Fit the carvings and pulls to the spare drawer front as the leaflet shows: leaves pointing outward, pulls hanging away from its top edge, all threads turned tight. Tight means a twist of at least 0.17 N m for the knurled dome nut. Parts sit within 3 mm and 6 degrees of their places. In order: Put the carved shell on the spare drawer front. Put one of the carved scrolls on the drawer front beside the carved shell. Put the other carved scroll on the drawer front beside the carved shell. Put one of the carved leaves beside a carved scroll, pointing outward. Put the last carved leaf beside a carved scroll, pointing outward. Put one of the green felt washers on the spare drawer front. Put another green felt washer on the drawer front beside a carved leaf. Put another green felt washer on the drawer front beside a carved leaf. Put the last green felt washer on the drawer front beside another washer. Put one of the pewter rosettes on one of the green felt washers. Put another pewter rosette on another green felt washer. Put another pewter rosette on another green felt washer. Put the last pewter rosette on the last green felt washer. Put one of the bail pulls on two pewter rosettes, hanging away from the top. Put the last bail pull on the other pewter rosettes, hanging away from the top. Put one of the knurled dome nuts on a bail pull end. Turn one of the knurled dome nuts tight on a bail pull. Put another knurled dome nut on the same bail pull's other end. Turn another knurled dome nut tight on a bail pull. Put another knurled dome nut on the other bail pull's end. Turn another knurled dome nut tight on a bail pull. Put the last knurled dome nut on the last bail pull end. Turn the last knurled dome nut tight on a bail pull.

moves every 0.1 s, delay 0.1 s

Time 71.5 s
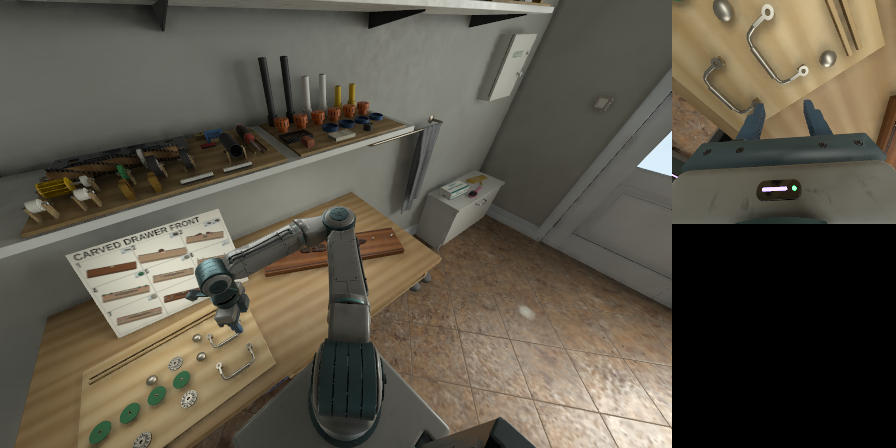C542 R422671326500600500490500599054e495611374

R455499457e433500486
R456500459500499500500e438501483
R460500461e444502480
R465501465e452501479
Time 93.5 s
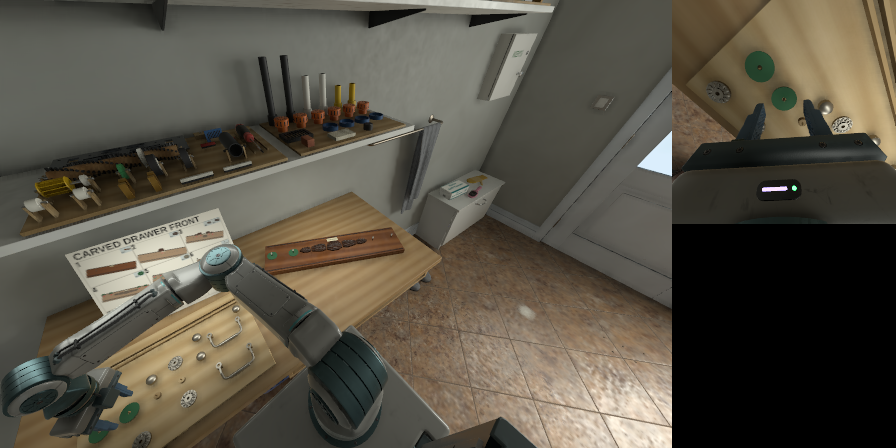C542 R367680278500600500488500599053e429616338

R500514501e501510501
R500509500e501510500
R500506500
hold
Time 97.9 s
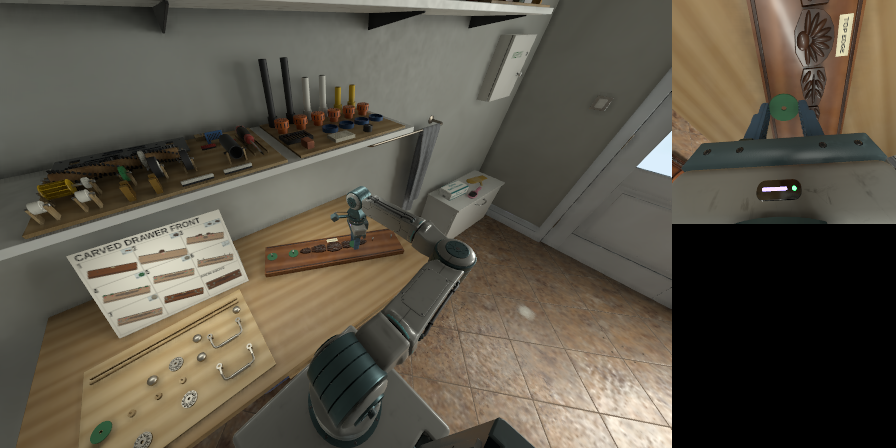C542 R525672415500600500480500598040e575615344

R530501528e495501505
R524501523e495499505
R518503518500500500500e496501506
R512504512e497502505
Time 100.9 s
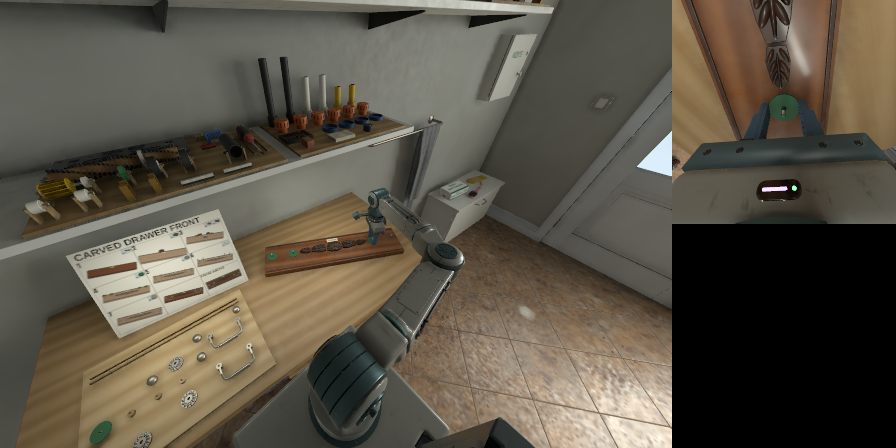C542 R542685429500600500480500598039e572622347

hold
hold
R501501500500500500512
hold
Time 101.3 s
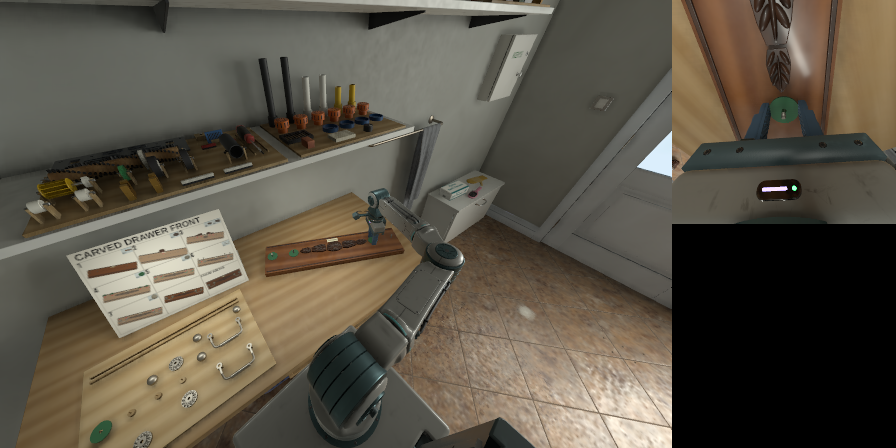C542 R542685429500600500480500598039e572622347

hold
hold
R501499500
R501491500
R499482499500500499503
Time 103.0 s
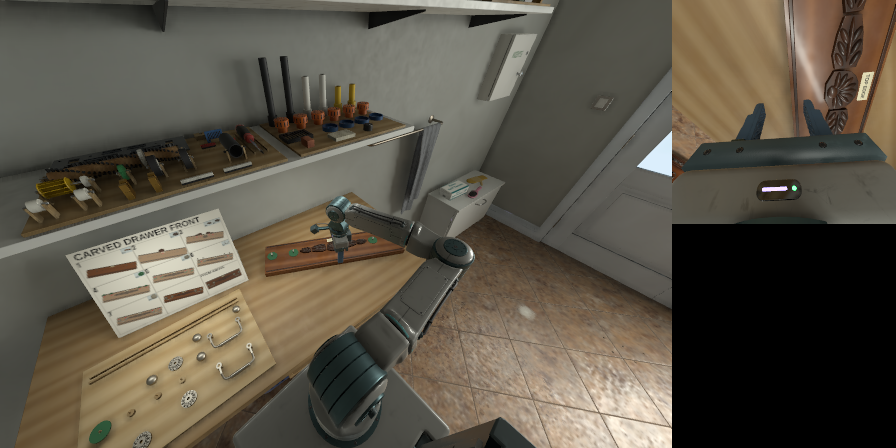C542 R498671391500600501481499598053e572615347

R451500457499501500500
R450500457e472497524
R451501458e466502526
R451500458e461502527
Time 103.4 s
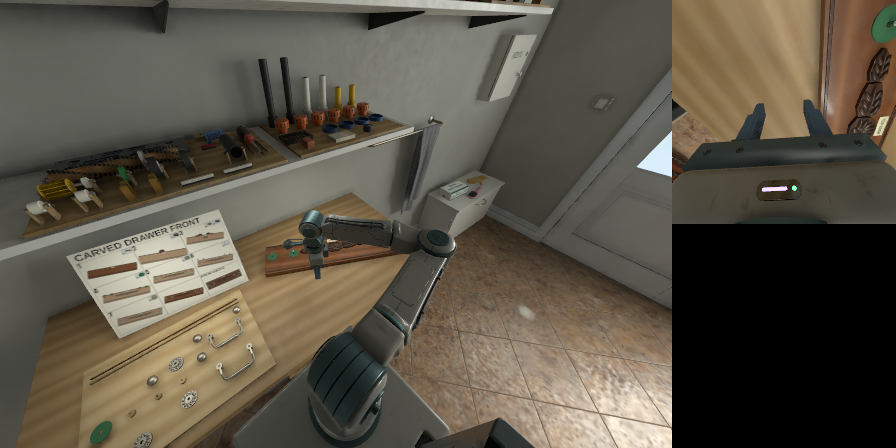C542 R477671373500600501483499598053e561613357

R451499458e457499527
R450501457499501500500e450499528
R450500458e445500526
R451500458500501500500e440498523
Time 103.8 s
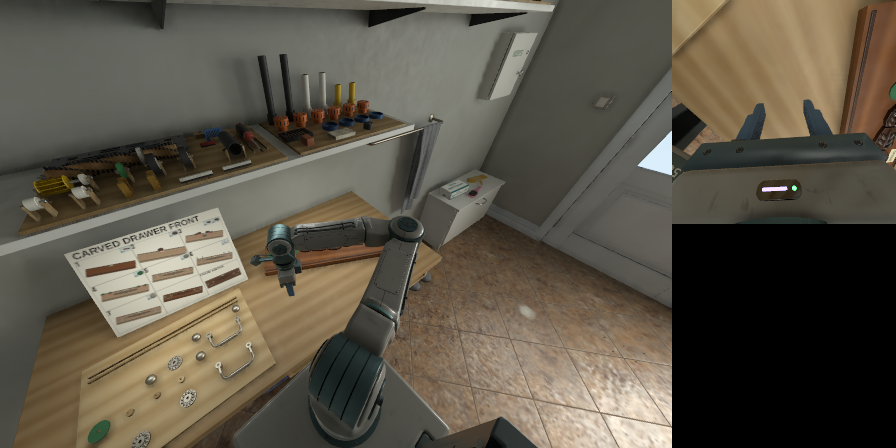C542 R456672355500600500483500599053e539614368

R452501457e436500518
R451500457e433497514
R451500458500501501500e430501508
R451499458e430498503
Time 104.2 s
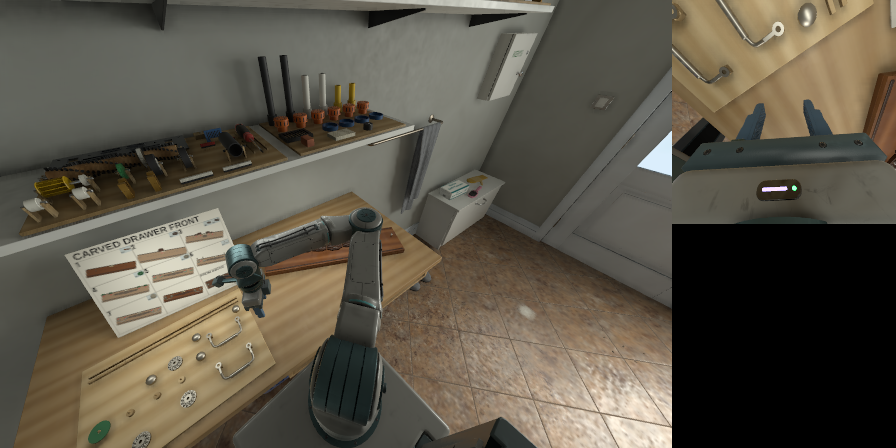C542 R435671337501600500484500599053e510612374

R451501458e429500497
R451500458e429501491
R451499458499501500500e432499486
R452500458e435499481
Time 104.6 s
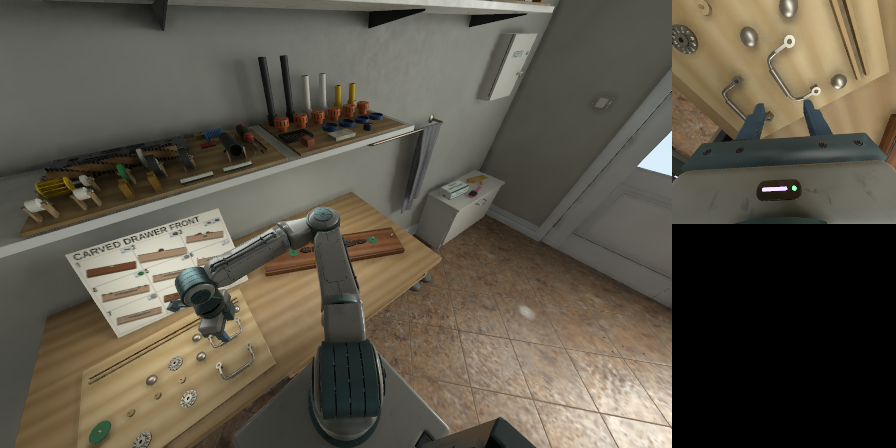C542 R414672319500600501485500599053e479612371

R451500458e438501477
R451500457500500501500e441501473
R452500457500501501500e443500468
R452499458e446500464
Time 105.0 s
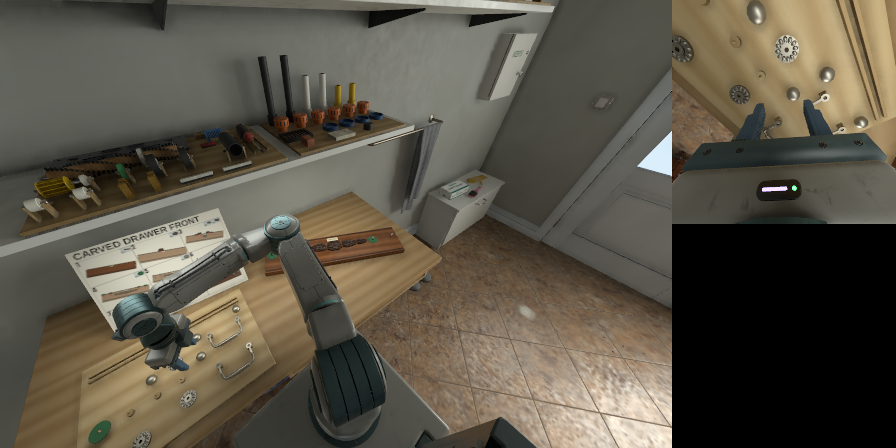C542 R393671301500600500486500599053e453611359

R452500459e450500461
R452501460e454503459
R456500462500501501500e460501459
R460500466e466502461
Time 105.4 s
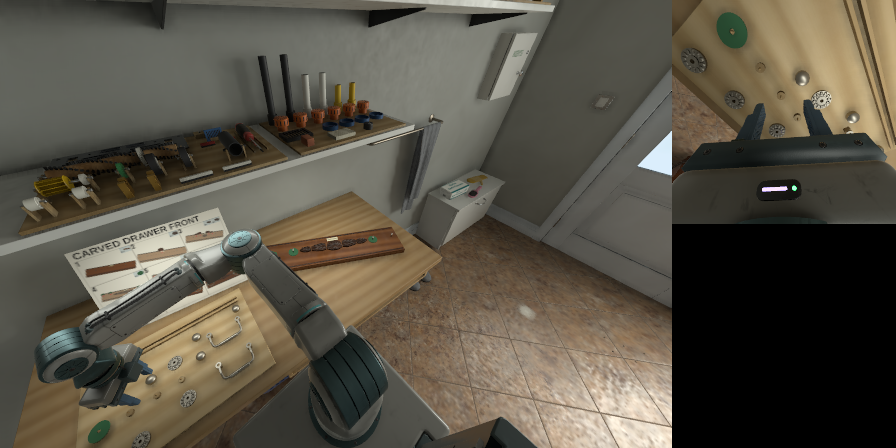C542 R372671283501600500487500599053e433612342

R466502471e473502465
R471505476e478504469
R478510482
R484511488
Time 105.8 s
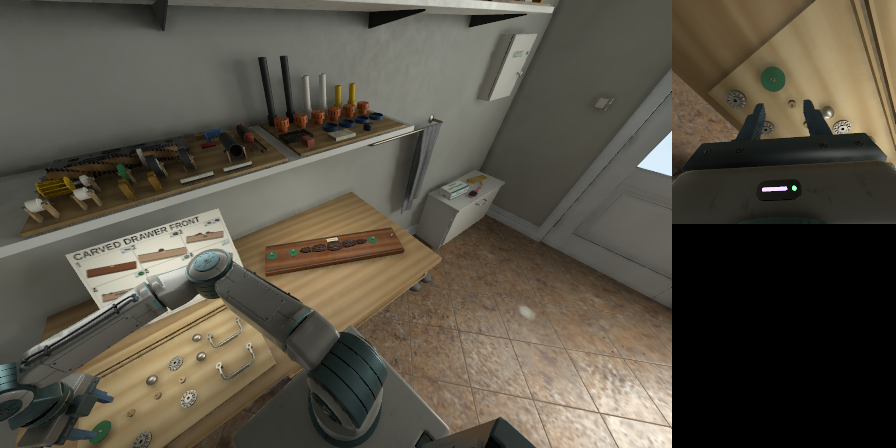C542 R358673271500600500488500599053e423614328

R491512494
R496509497
R499505500
hold
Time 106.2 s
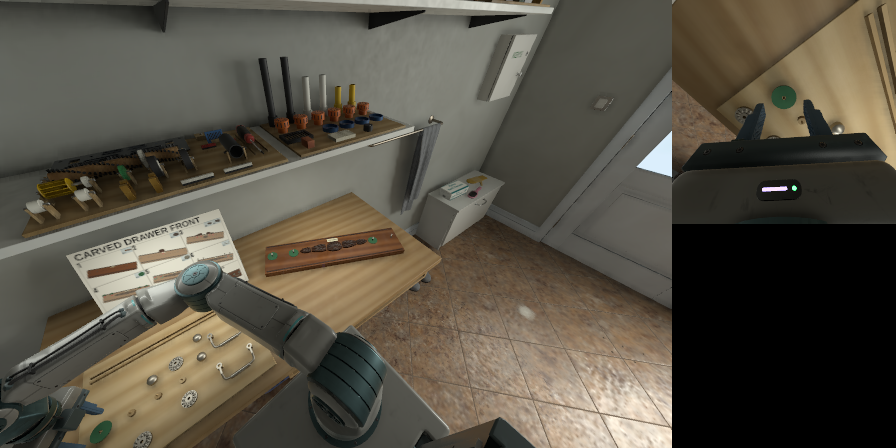C542 R355678269500600500488500599053e421616325

R500500501
hold
hold
hold
R501500500
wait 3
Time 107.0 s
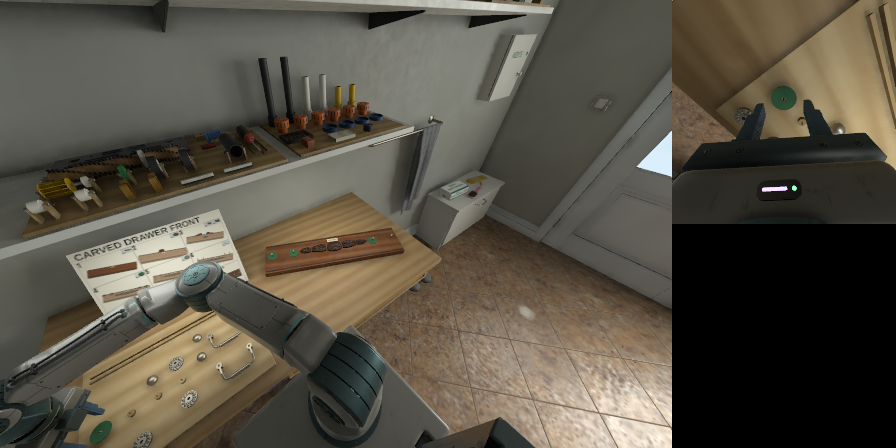C542 R355678269500600500488500599053e421616326

R501508500
R501516500
R500518500e499512499
R500514500e500511499
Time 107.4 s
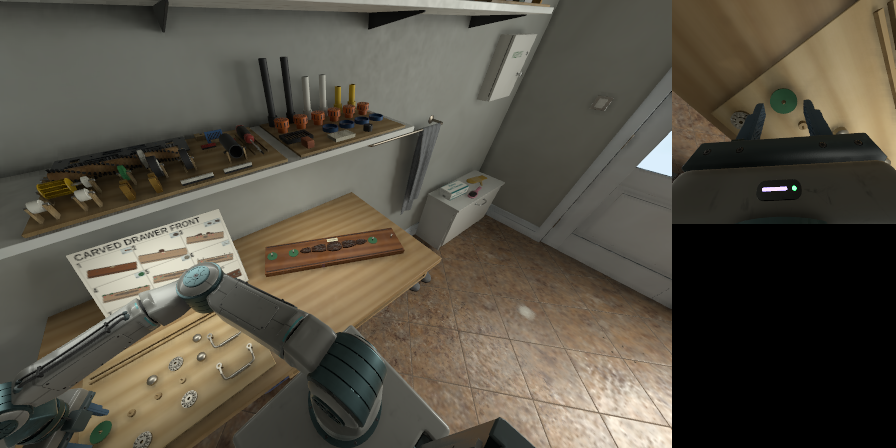C542 R355682269500600500488500599053e421618325

R501509500
R500505500
hold
R500501500500500500475
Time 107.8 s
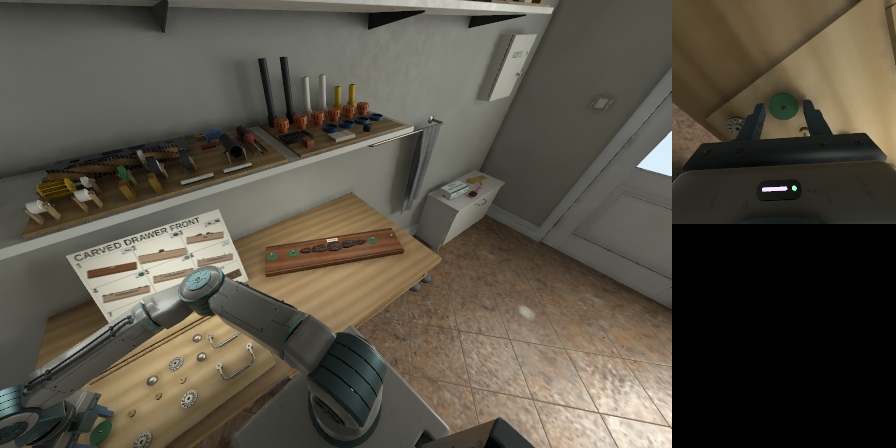C542 R355687269500600500488500599053e421621325

hold
hold
hold
R500498500
R500490500
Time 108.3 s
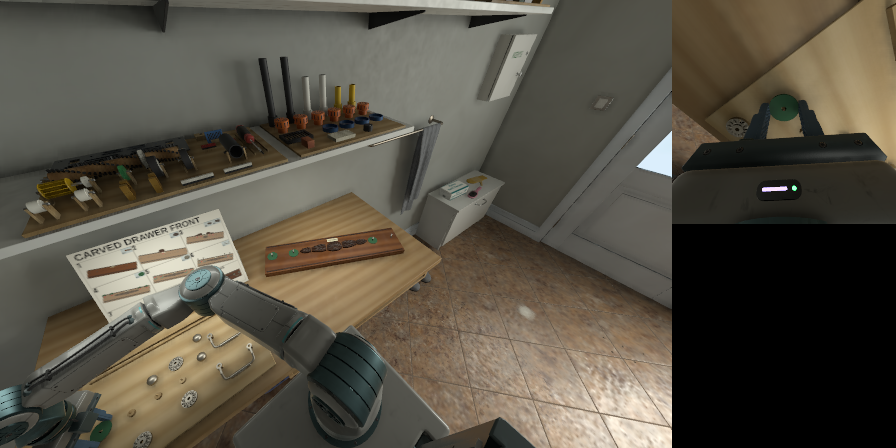C542 R355687269500600500488500599039e421621325

R501481500
R504472503e502487505
R509467508
R524474519
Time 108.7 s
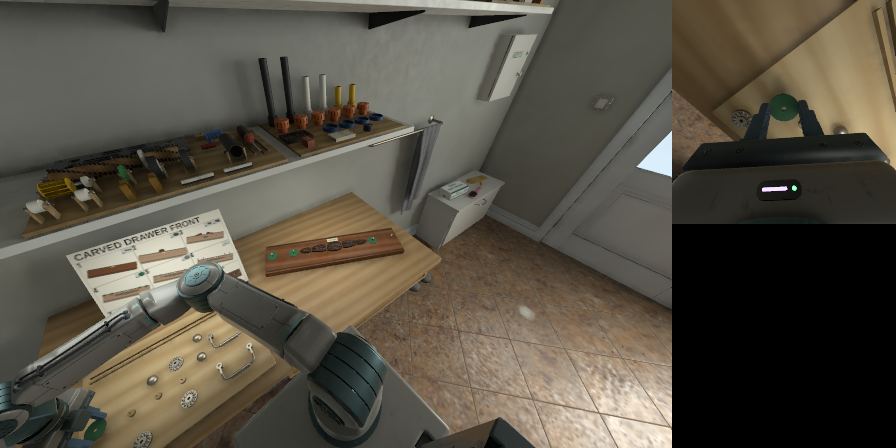C542 R356677270500600500488500599039e423614328

R538485531e527493540
R547494538e536500547
R550499540e541499546
R551501541500499499500e545499544
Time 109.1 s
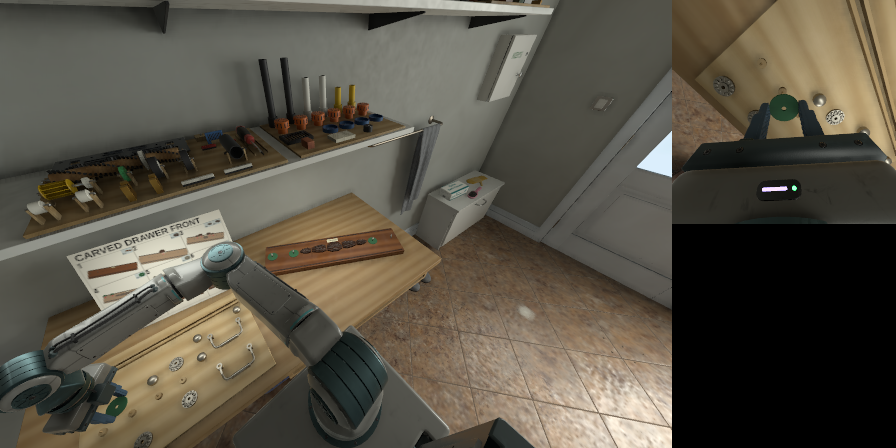C542 R372671282499600500488500599039e437612346

R551499542e547499540
R551500542500499499500e552499538
R551501540e556501535
R551501540500499499500e559500531
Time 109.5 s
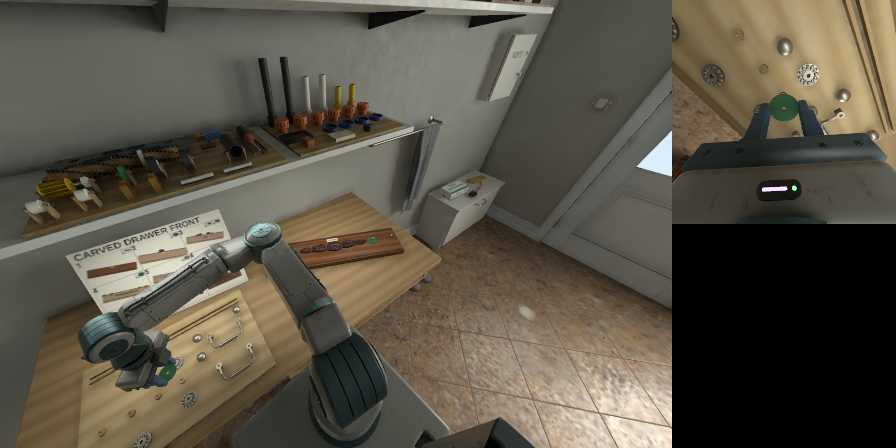C542 R394671300499600500487500599039e460611363

R551500541e562500527
R551500541e566500523
R551500542e570501518
R551500542500499499500e571503512
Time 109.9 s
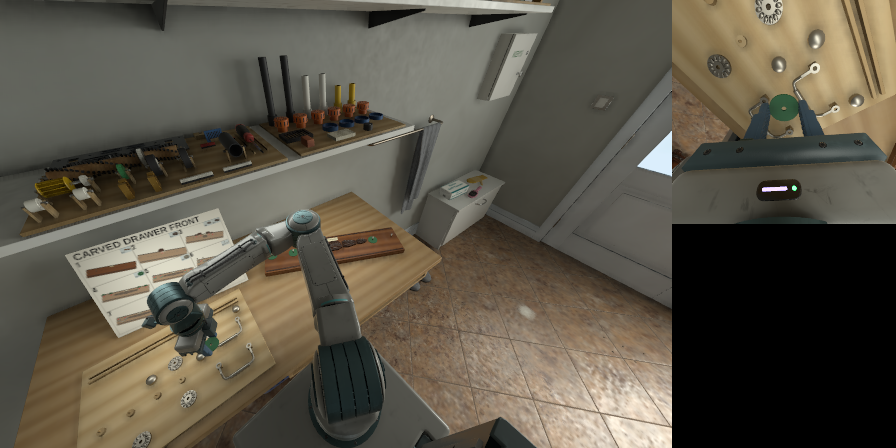C542 R416671317499600500486500599039e488611373

R551501541e574503507
R551501541e575500500
R551500541e576501494
R551499540500499500500e574503487
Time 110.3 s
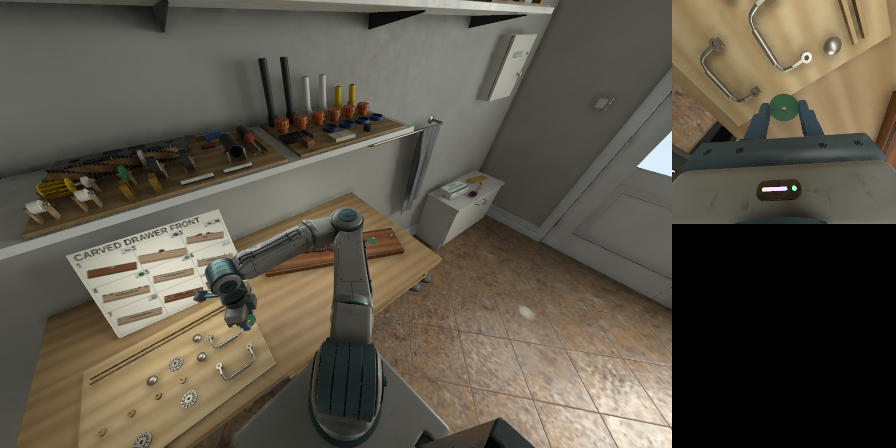C542 R438671335500600500485500599039e520613373

R550499540e569501481
R550501540e566501477
R550500541e561501472
R550500541e555501470
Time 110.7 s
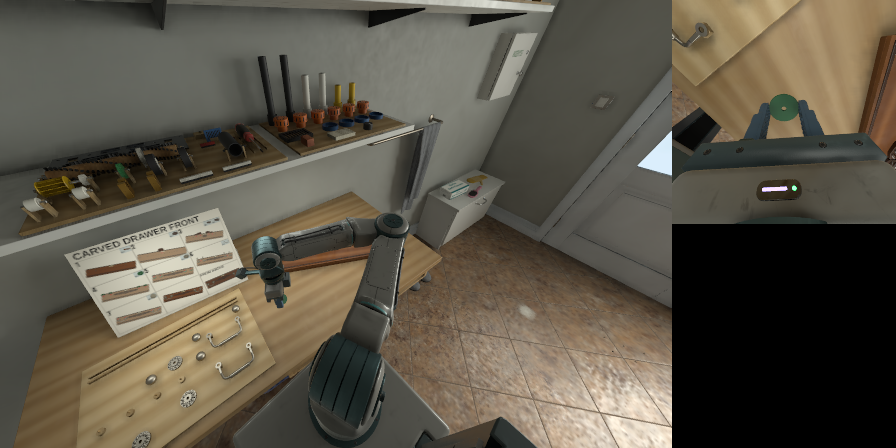C542 R460672352499600500484500599039e550615364

R550500540500499499500e550501469
R550498540e543499469
R550500540e537502470
R550500541501499500500e532502471
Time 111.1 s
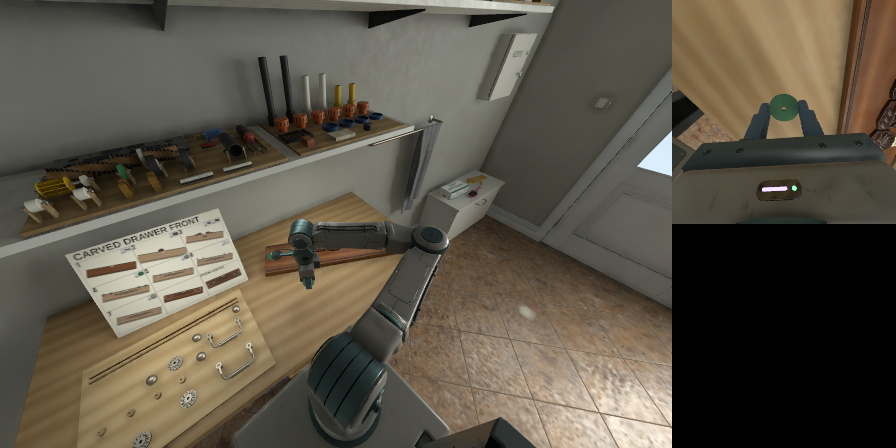C542 R481670369500600499483501599039e569614350

R550500541e526501474
R550500541e522501477
R550500540e517501481
R550500540500499500500e513500486
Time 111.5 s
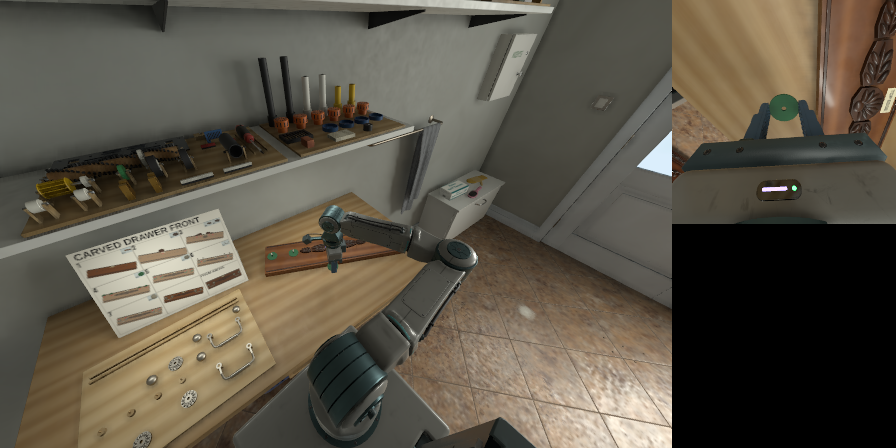C542 R503672386500600500482500598039e578616340

R550500541e509500489
R550500541e505499493
R549500541e503498496
R549499541e499497501
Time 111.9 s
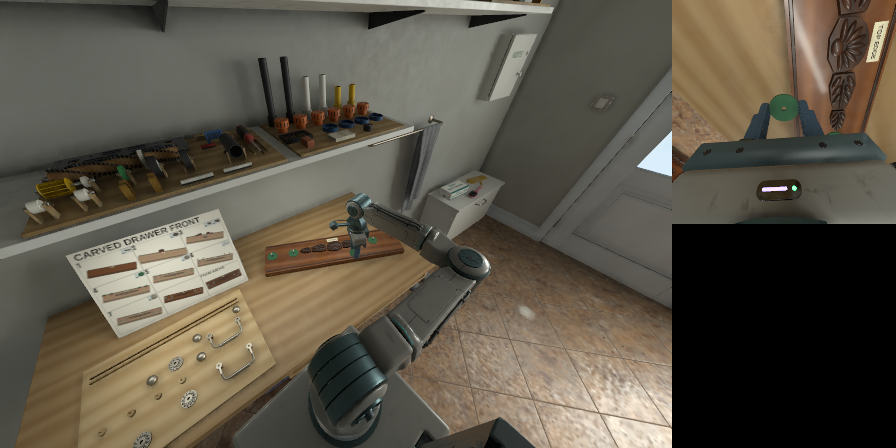C542 R522671401500600499481501598039e581616337

R548499540501499499500e496500506
R544500537
R540500534
R534500530501499500500e491501511
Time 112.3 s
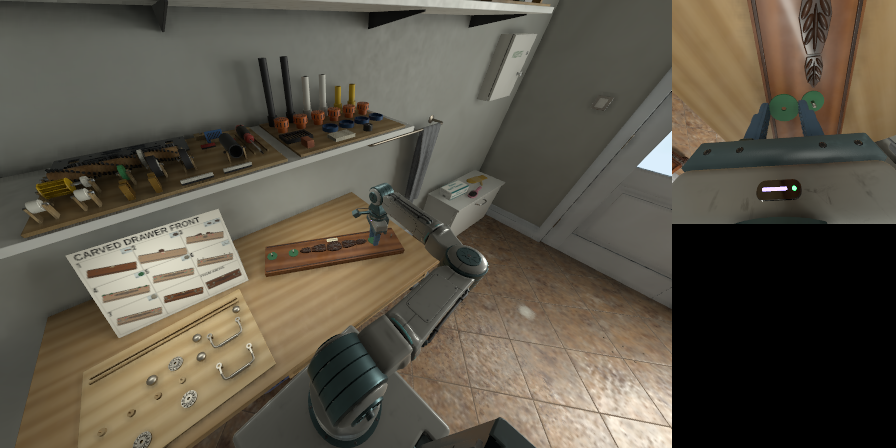C542 R545672419500600499480501598039e578615340

R529500526
R523502521
R517502517
R511504511
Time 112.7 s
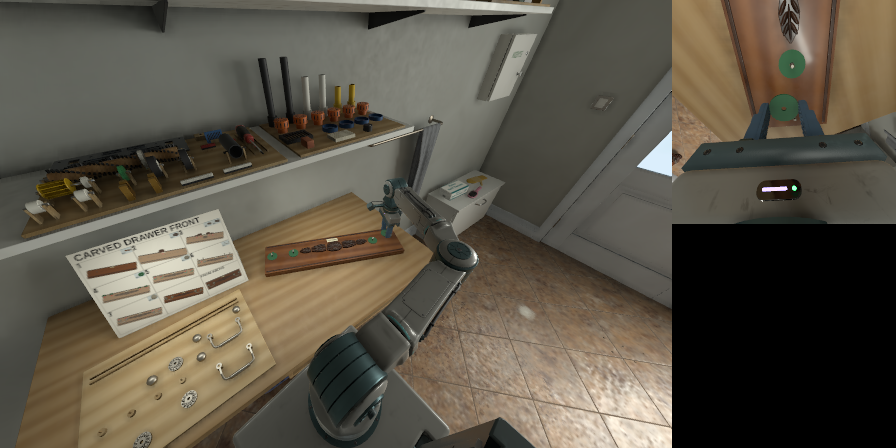C542 R558672429499600499480500598039e575615344

R506504506
R502503503
hold
hold
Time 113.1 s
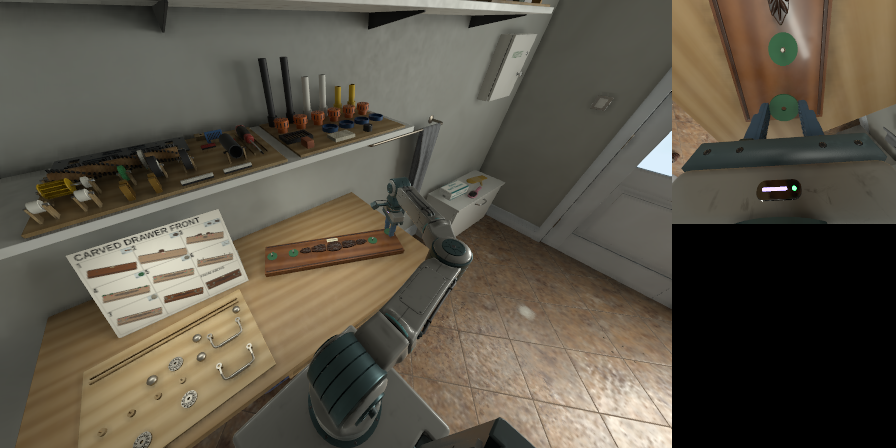C542 R560674432500600500480500598039e574616345

hold
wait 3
R499499501
hold
R499500500
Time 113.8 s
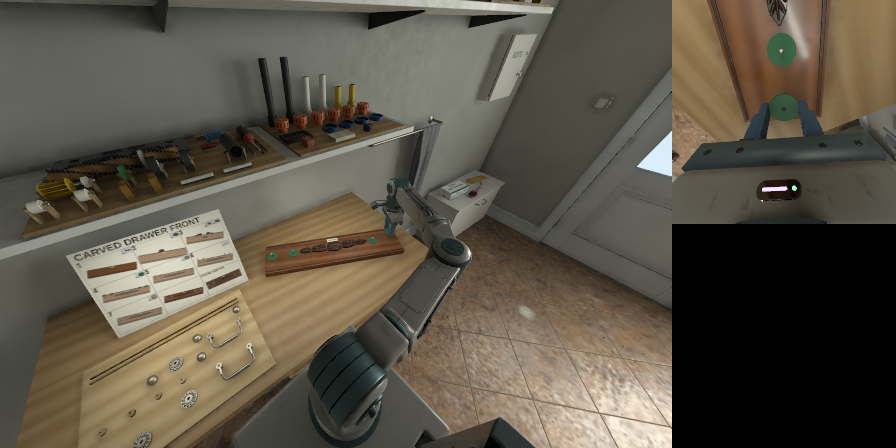C542 R560673432500600500480500598039e573615346

hold
hold
R506502502
R512505504e499505501
R512507504e498507501
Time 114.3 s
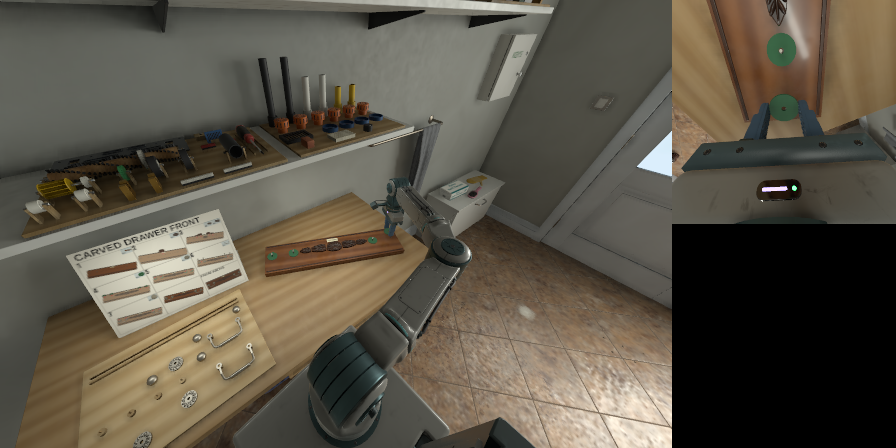C542 R562674432500600500480500598039e573616346

R509508502
R505507501
R502508500
R500507500
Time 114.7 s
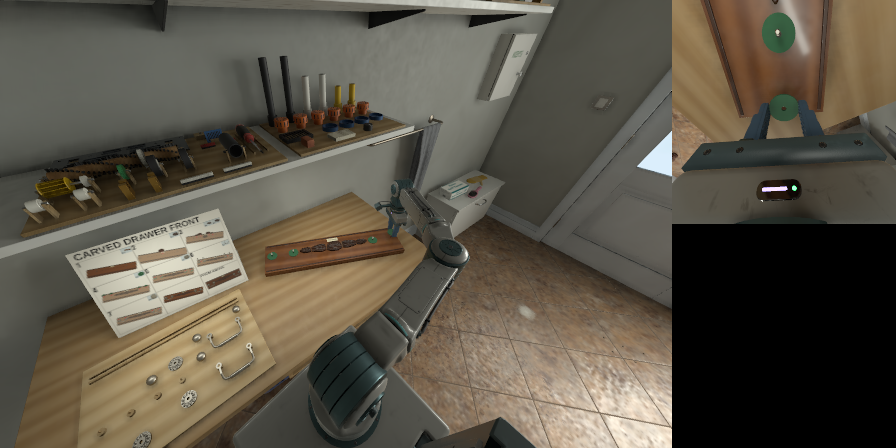C542 R565677433500600500479500598039e573618346

R500507500
R500511500
R500516500
R500513500
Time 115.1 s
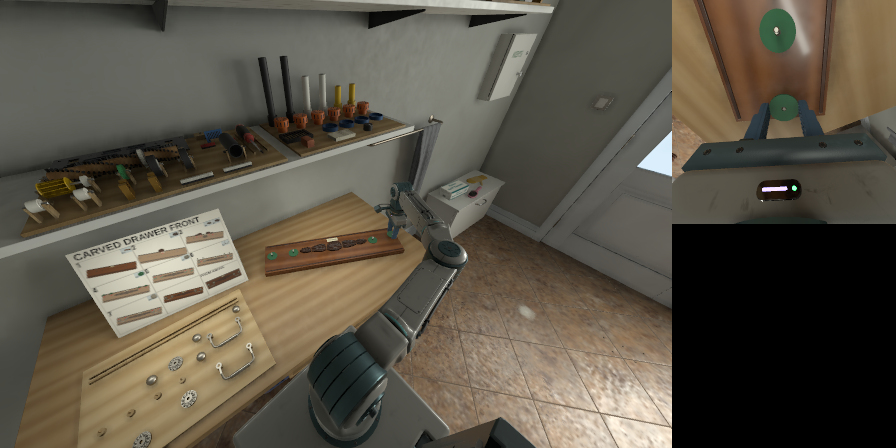C542 R565680433500600500479500598039e572619346

R500507500
R500503500
hold
hold
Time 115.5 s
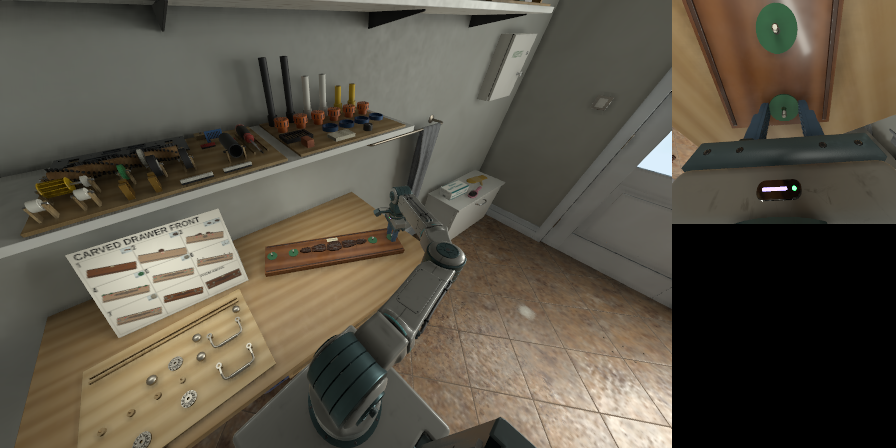C542 R565684434499600500479500598038e573621346

hold
R501501500500500499512
hold
hold
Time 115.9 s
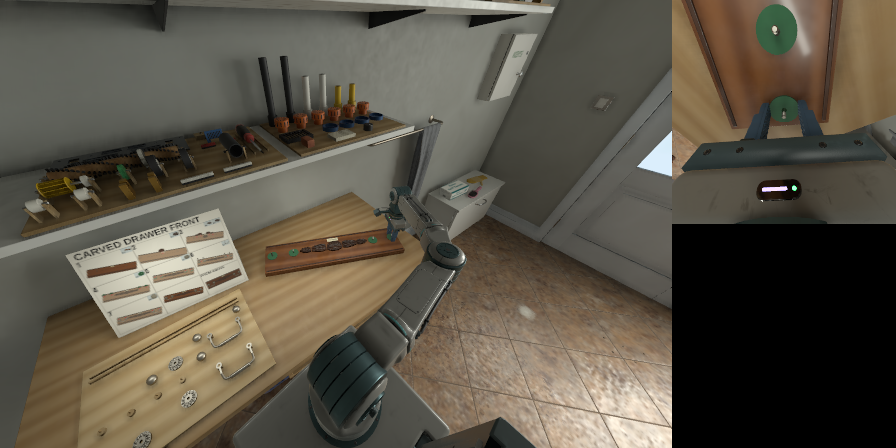C542 R565684434500600500479500598050e572621347

hold
R500496499e501503498
R500487499e501498499
R496477497
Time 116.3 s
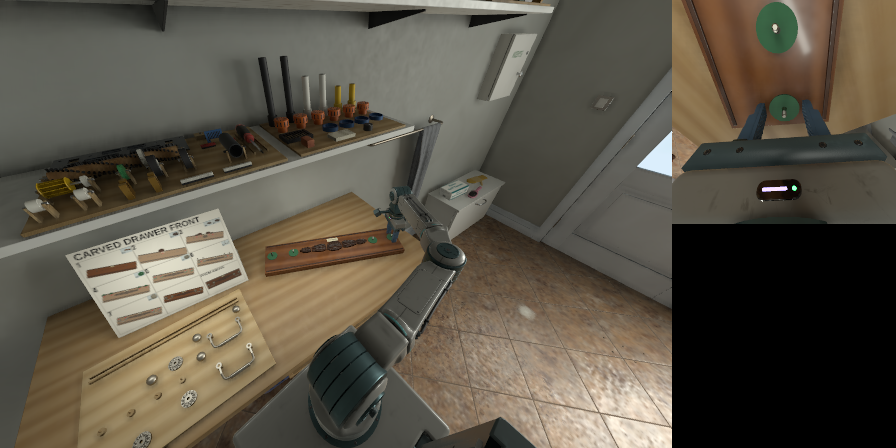C542 R565683433500600500479500598050e573621346

R491470493
R480474482
R467484471e517492480
R458493462500501501500e518500479
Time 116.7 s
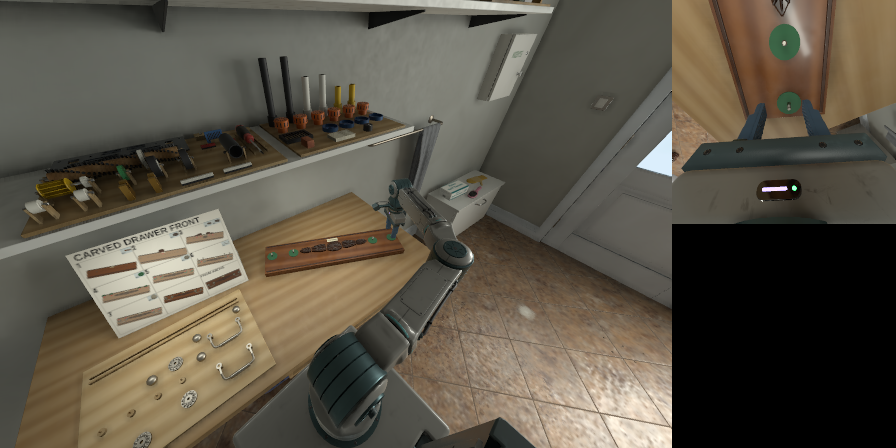C542 R559673428501600500480500598050e577615341

R453498457e515502482
R451500455499501500500e512502485
R451501455e508503489
R451500456e505500492
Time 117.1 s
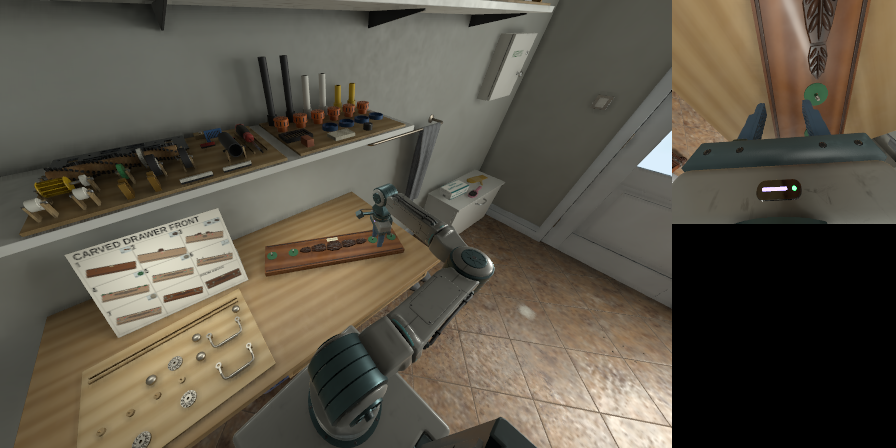C542 R539671410501600501481499598050e583616334

R451501455499501501500e503501496
R451500455e500502500
R452500456499501500500e497502505
R451501456e493501510
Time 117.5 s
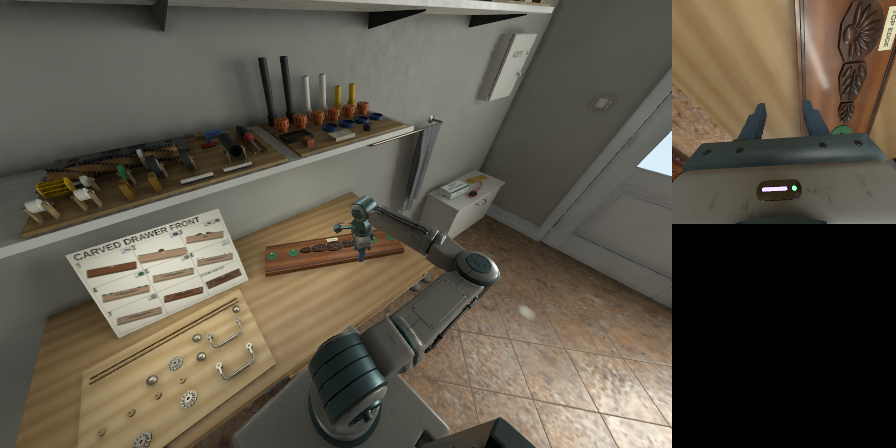C542 R518671392501600501482499598050e583616334

R450501456e491500514
R451500456499501501500e486500519
R451500456e481500523
R450501456500501500500e475500529
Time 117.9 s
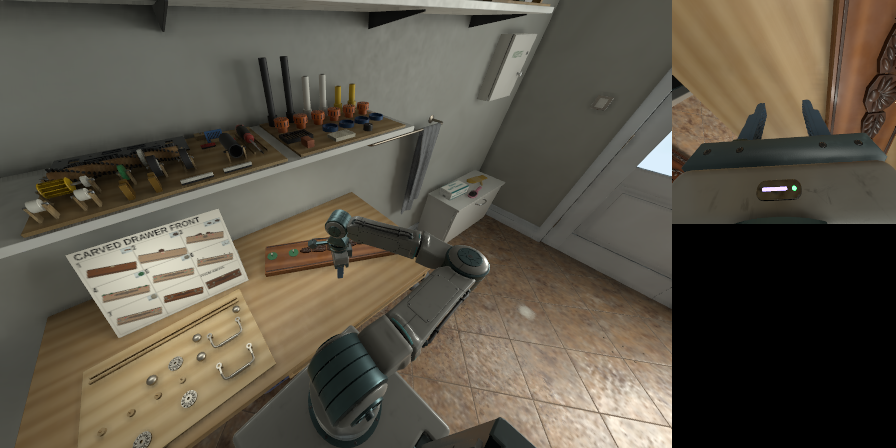C542 R498672373500600500483500599050e577616341

R450500456e468499533
R451500456e463497535
R451500455499501501500e454499537
R451500455e447499537
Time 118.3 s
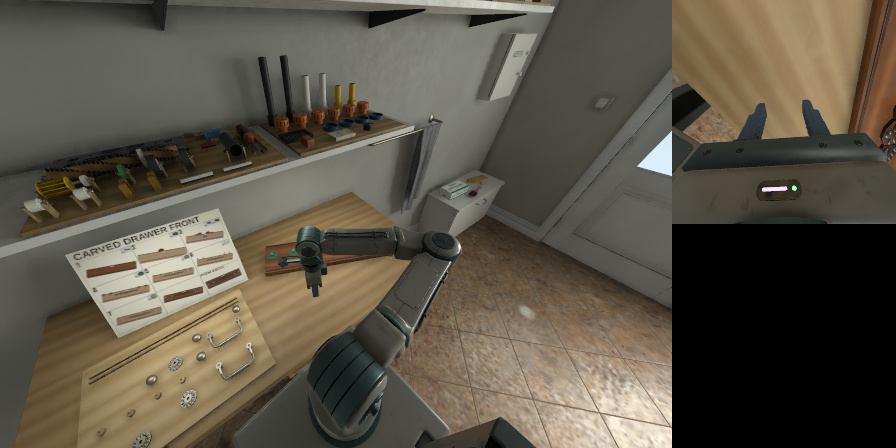C542 R477671354501600501484499599050e561614356

R451501456e438498536
R451501456499501500500e431499534
R450499456e422498529
R451500456e420497522
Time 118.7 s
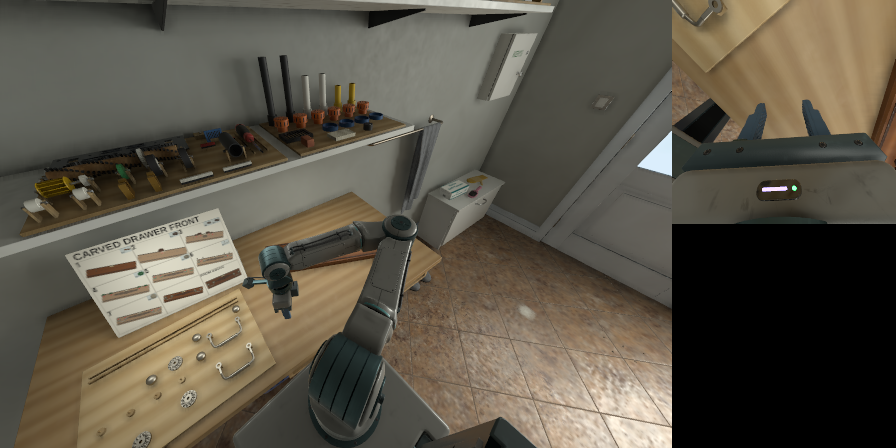C542 R456672336500600500486500599050e532613371

R452500456e418498514
R452500456500501500500e416500507
R452500456e415499498
R452501456500501501500e420499491
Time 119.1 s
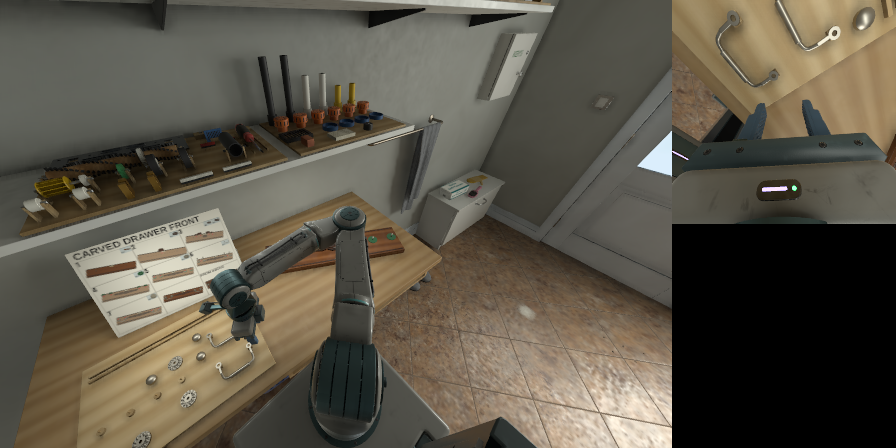C542 R435672317501600500487500599050e495612374

R452500457e424500484
R454500458e431501480
R457500461e439499476
R463502466500501500500e449502477
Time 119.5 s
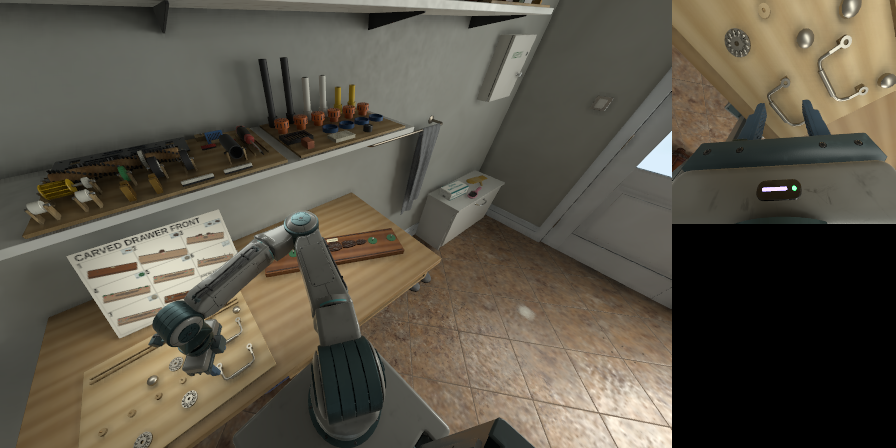C542 R415672298500600500488500599050e465612366

R468505471e460504480
R476511478e471507484
R483516485
R490515492
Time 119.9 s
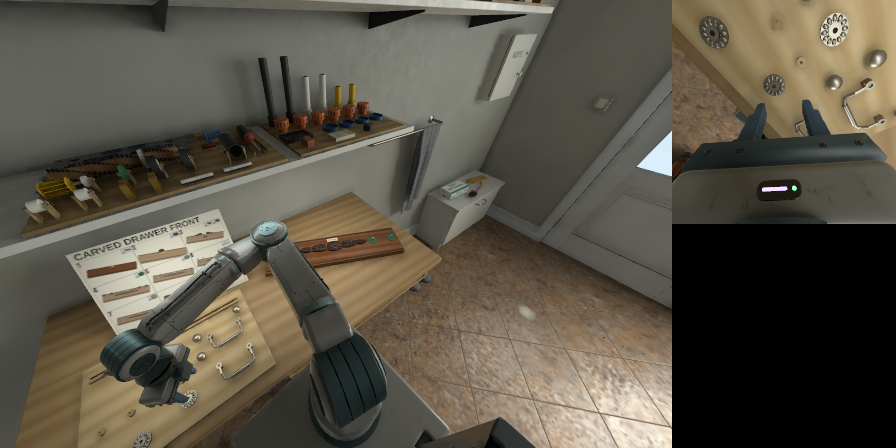C542 R403676287501600501488499599050e451615358

R496514497
R499508499
hold
hold
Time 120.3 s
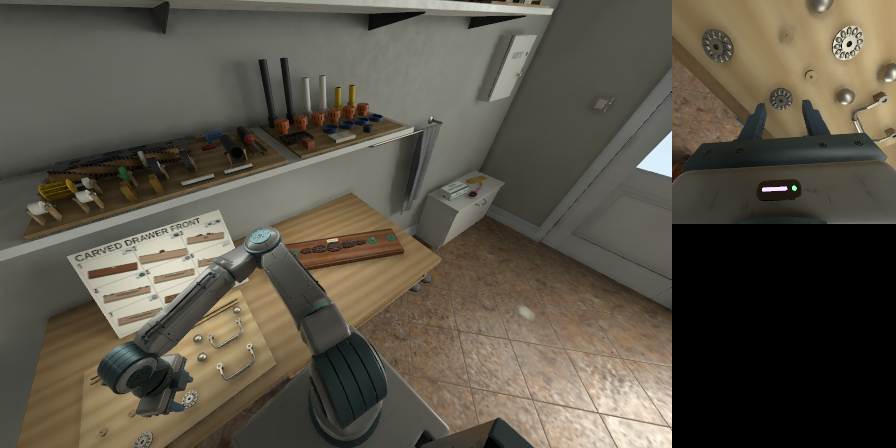C542 R400681286501600501488500599050e450617357

hold
hold
hold
R501500500
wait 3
R501508498
R501516496
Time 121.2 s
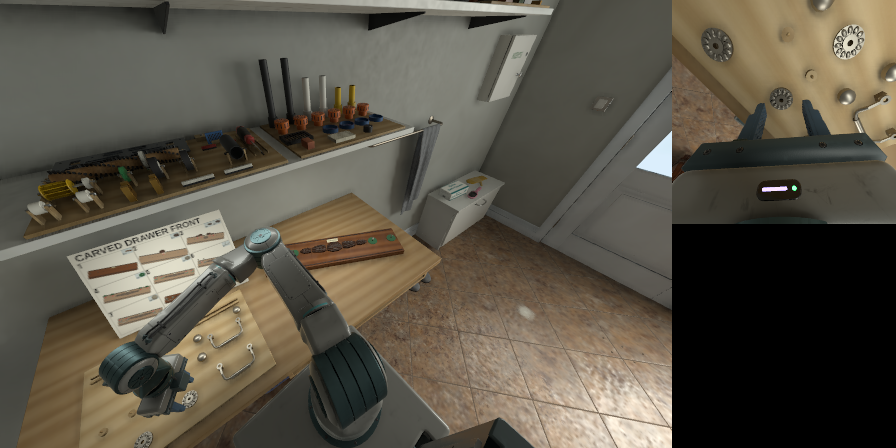C542 R401682286500600500488500599050e450618357

R500518497
R500514499
R500509501e501509500
R500506501
